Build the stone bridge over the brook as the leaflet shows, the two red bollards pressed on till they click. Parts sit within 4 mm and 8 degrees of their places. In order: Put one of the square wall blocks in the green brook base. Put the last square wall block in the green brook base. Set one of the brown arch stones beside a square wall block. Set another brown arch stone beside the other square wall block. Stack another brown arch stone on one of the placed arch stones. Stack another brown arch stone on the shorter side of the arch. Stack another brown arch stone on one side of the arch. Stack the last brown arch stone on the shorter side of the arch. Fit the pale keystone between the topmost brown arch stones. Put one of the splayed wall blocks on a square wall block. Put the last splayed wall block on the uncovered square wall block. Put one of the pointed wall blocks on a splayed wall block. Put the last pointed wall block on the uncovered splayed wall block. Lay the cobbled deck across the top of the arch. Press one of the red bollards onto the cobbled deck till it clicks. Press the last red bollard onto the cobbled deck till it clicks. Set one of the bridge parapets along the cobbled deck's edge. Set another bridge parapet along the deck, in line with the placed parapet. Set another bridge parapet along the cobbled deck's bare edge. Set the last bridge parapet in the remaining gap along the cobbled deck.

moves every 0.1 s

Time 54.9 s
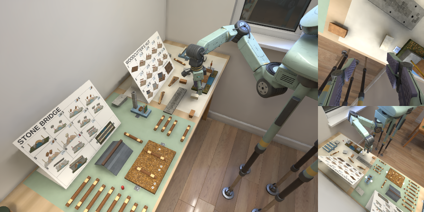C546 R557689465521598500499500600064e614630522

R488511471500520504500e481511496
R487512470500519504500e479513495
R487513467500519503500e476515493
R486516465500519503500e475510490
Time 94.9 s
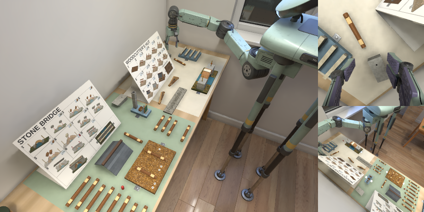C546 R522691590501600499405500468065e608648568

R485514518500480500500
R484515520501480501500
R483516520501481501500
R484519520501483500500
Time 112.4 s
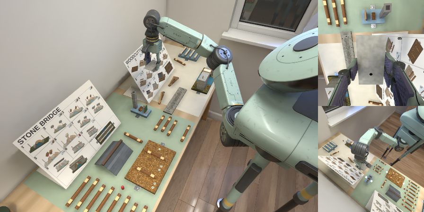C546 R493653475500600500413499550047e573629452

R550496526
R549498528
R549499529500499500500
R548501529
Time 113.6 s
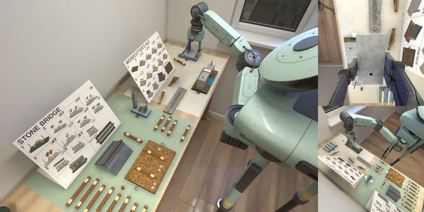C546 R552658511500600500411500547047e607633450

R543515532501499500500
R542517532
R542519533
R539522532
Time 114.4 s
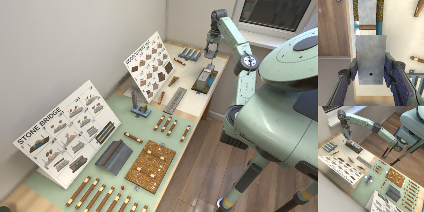C546 R586676537500600500411500545047e606643454

R516529516
R507518509
hold
R499500500
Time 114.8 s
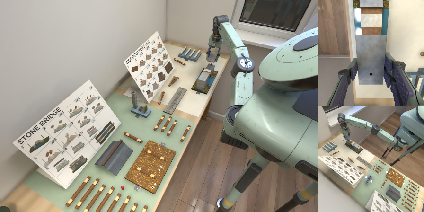C546 R590685542500600500411500545047e605646455

hold
R500500500
R499503500
R499507500500501500500
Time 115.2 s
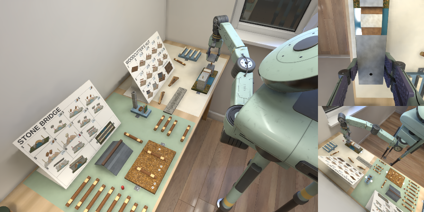C546 R590685542500600501411500545047e605647455

R500510500
R501511500
R500515500
R500520500
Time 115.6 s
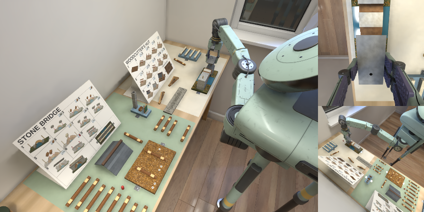C546 R590690542500600501411500546047e607649455

R500525500
R500525500
R500516500
R500506500500500500517
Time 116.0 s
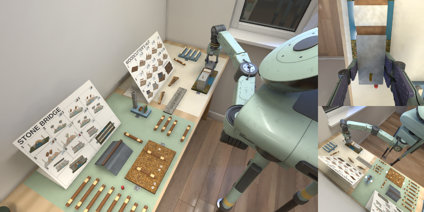C546 R590699542500600501411500546047e611654455

hold
hold
hold
hold
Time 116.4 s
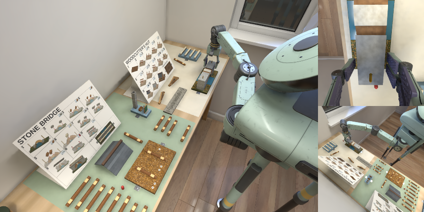C546 R590699542500600501411500546065e611654455

hold
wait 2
R497484497
R493469492
R484462482
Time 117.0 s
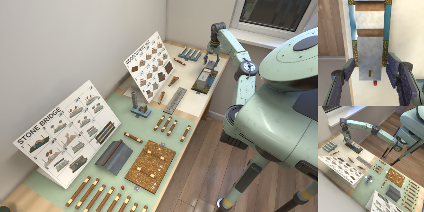C546 R588693540500600501411500546065e611651454

R476467473
R468474465
R465482462500500501508e518485488
R462490459499500501500e516486488
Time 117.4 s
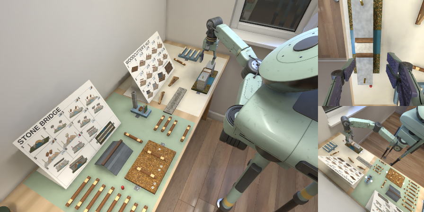C546 R576682527500600502411500546065e618645450

R463496458
R462501458
R461505458
R462508459
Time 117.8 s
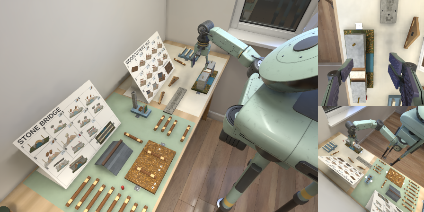C546 R561681510500600501411500546073e622642447

R462511459
R461513459
R462515460499499501500
R463517460
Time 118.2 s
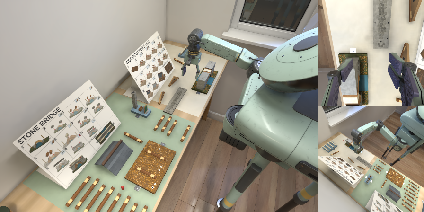C546 R545686494500600501411500545073e621643448

R464519461
R464522462
R466524463
R474526471
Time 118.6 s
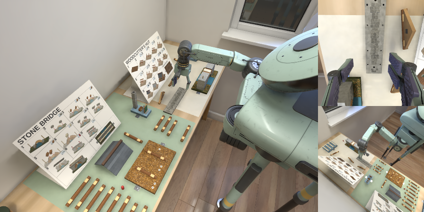C546 R531695478500600501411500545073e616645451

R480526478
R490517490499500500500
R497507496
hold
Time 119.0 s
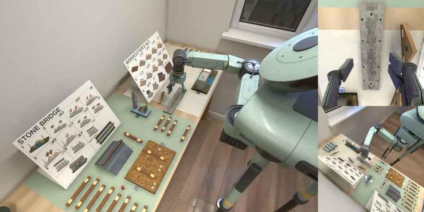C546 R526702472501600500411500545073e613647453

hold
R500508501
R500517501
R500524500
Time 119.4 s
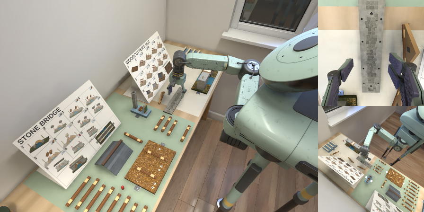C546 R526706472500600500411500545073e614649453

R500523500
R500522500
R500518500500500501473
R500511500
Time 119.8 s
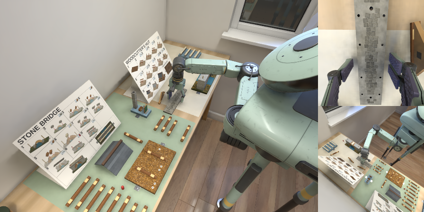C546 R526715472500600500411500545072e614654454

R500505500
hold
hold
hold
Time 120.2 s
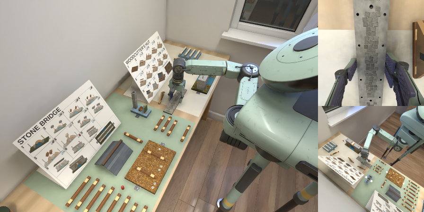C546 R526716472500600500411500545056e614654454

R501485502
R504470504
R511459511
R519458517
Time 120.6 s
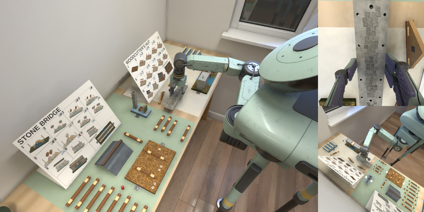C546 R527706474499600500411499545055e616650452

R526460524
R530465528
R533472531
R534476532
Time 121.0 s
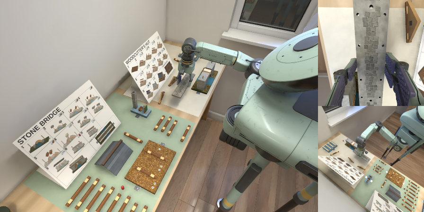C546 R539691485499600499411499545055e621645448

R535480533
R537482534
R537487534
R539489535
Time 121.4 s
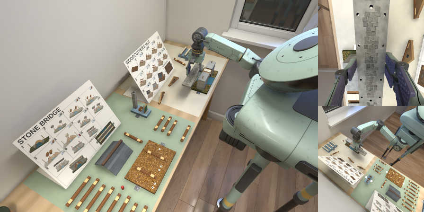C546 R555684499499600499411500545055e625643446

R538493535
R537495535
R537498536
R537501535
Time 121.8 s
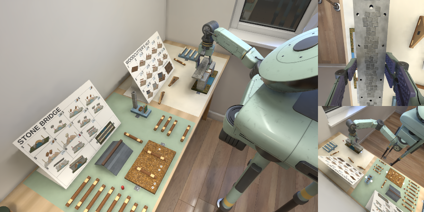C546 R570682514499600499411500545055e625643446

R531507529
R523512521
R512510512
hold
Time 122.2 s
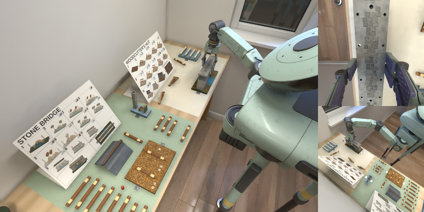C546 R581685523499600499411500545055e624646447

hold
hold
R500504500
R500508500
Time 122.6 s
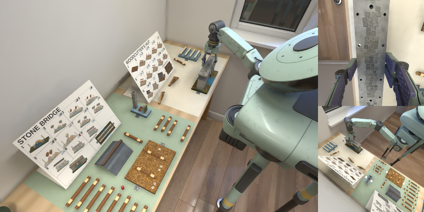C546 R580686523499600500411500545055e624646447

R500511500
R500510500
R500513499
R500515499
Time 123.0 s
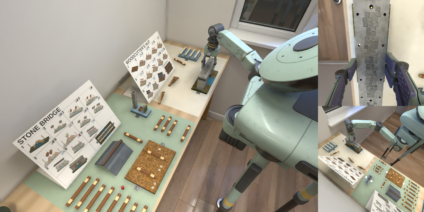C546 R581691523500600500411500545055e625648447

R500511500
hold
hold
R500500500500500500517
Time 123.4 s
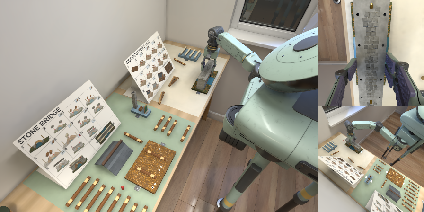C546 R581693523500600500411500545055e626650447

hold
hold
hold
hold
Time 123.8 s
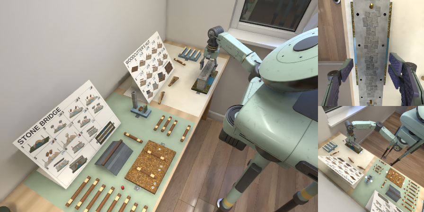C546 R581693523500600500411500545072e626650447

hold
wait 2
R494490491500502500500
R487482480500505500500
R479482466500508500500
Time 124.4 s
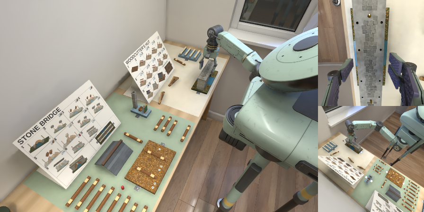C546 R578690519499600500412500548073e627648446

R474491457500511500500
R469496452500513500500
R468497451499515500487
R469498450499516500500
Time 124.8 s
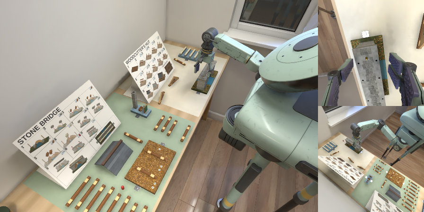C546 R566687501500600501422500563072e632644441

R469499450499517501475
R468500450499519501500e501487494
R468500450499520501475
R469500451499520500500
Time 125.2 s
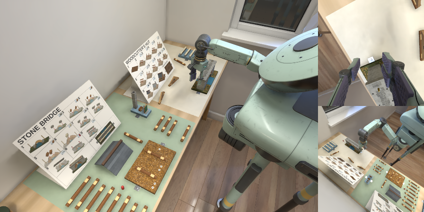C546 R554687481500600501441499580041e633639439

R469500451499520500480
R469500452499520501500
R470500454499520501500e488496507
R472500456499520501500e485502511
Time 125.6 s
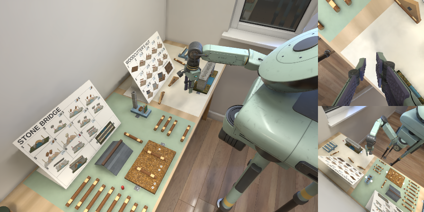C546 R541687461500600501465499594021e629634439

R472501457499520501500e480508516
R473501458499520500500e478499513
R473502457499521500500e475497513
R474501459500520500500e473497513
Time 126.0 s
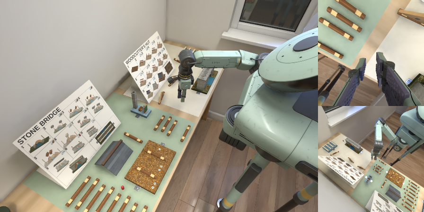C546 R530687443500600500494500600021e620634445

R474501459500520501500e469502515
R474501459499520501500e466503515
R473502459499520500500e461505516
R474502460499520500500e458500512
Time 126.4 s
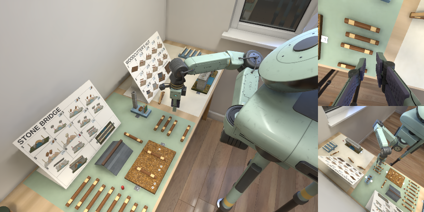C546 R520688428500600501519500598021e605634451

R475502460500520500500e456501511
R474501458500521501500e452504510
R474502459499520501500e451503506
R473502459499520500500e448500502
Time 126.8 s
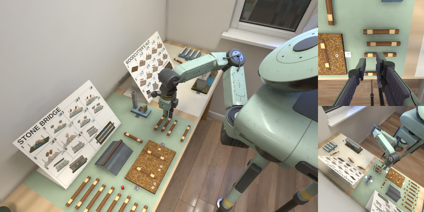C546 R508688409500600501549500587021e585635455

R473502458500520500500e446501500
R473503457500520501500e443506497
R473503457500520501500e445503492
R472503455499521500500e442504487
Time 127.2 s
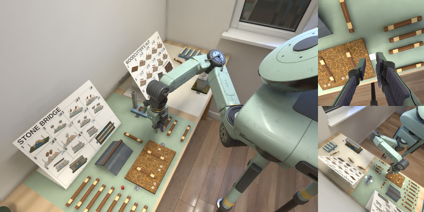C546 R497690391500600501572499569021e561635453

R471503454499520500500e445499481
R470504454500520501500e445501478
R470505453500520501500e446503474
R469506450500519501500e448500469
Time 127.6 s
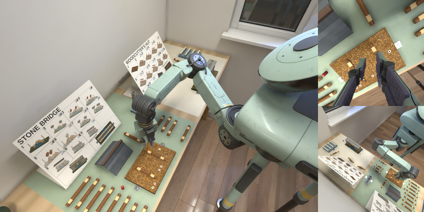C546 R485691372501600501589499546021e538636444

R468506450499518501500e450504466
R469505452500517501500e452509464
R469507452500516501500e456508461
R469510452500515501500
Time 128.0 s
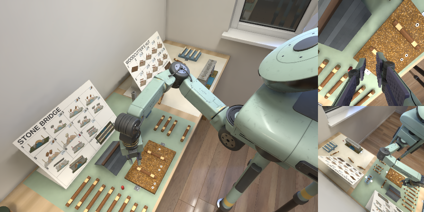C546 R472694351501600501597499523021e517638428

R471511454499514501500
R474515459499511501500
R479518469499509501500
R488513484
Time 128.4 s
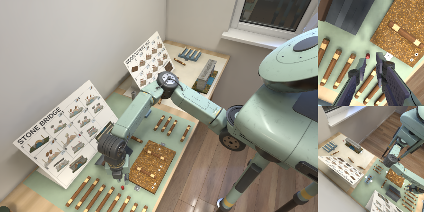C546 R461700334501600500600499507021e506639412

hold
R499500500
hold
R500501501
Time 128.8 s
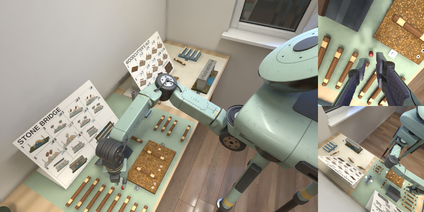C546 R460701333500600500600500506021e505640411

R500509501
R500517501
R500522500
R500523500
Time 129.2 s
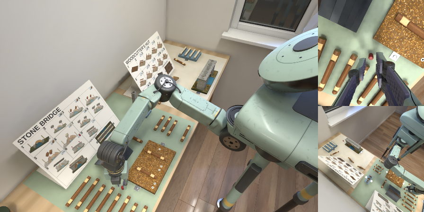C546 R460707333500600500600500506021e504642412

R500522501
R500518500500500500479
R500511500
R500505500
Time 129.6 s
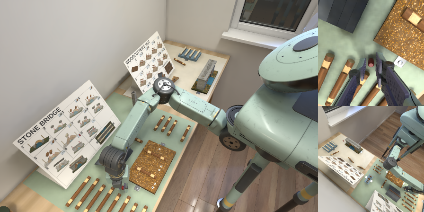C546 R460715333500600500600500506017e503646412

hold
hold
hold
hold
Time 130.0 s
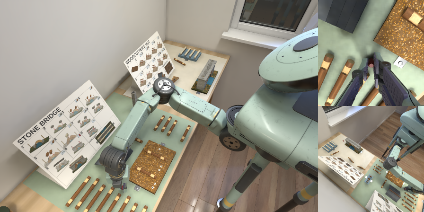C546 R460715333500600500600500506010e503646412

R501486501
R504471504e506489505
R512461512
R519462520
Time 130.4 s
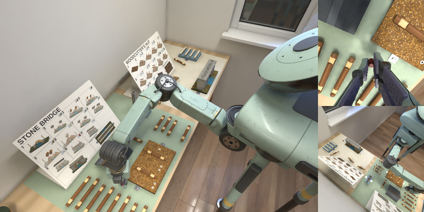C546 R462705335500600500600500506010e506642414

R525464526
R528467529
R529470531
R530473532e531490529
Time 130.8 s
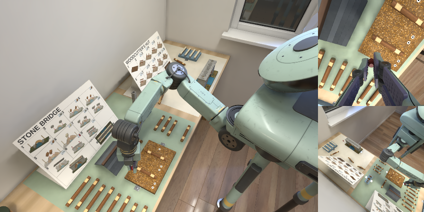C546 R473691347499600500600501506010e518634426

R531475532e532493528
R532476534e535494528
R532478534e537496528
R533482535e538499527
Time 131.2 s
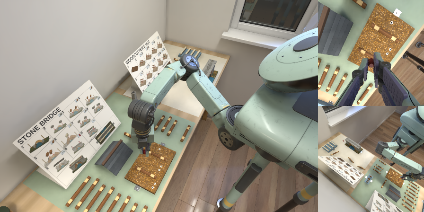C546 R486681360499600500600501506010e532631438

R530491531e535504524
R524499526e529507520
R514503515
hold
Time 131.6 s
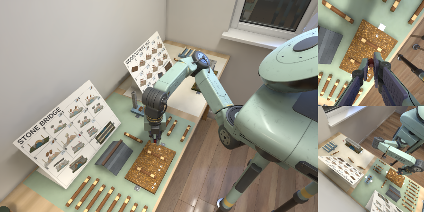C546 R496679371500600500600500506010e544633446

hold
hold
hold
B501498500
